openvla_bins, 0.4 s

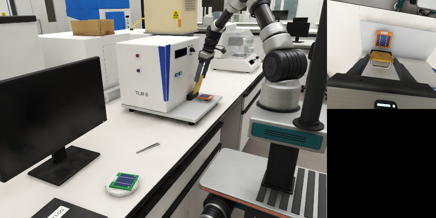R 221 -188 1493, -20 85 49, -52 33 -79, 90. Camera 574, -2 -93 -37

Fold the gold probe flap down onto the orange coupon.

156 155 121 129 128 128 159
